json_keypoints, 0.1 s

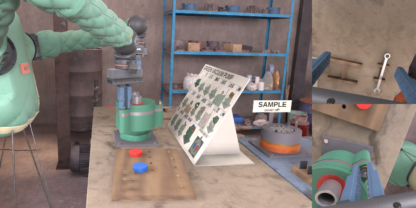R 530 -270 147, 0 0 -100, -87 -49 0, 12. L 593 120 207, 0 0 -100, -6 100 0, 110. Camera 508 -1324 389, 12 97 -22, 99 -11 3
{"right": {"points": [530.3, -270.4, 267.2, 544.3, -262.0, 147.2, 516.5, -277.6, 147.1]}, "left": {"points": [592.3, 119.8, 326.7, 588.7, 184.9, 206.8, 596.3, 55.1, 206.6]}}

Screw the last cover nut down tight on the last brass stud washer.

{"right": {"points": [527.5, -271.4, 266.6, 541.0, -268.0, 146.6, 514.2, -273.6, 146.6]}, "left": {"points": [592.5, 119.4, 326.7, 588.8, 184.5, 206.8, 596.5, 54.8, 206.5]}}
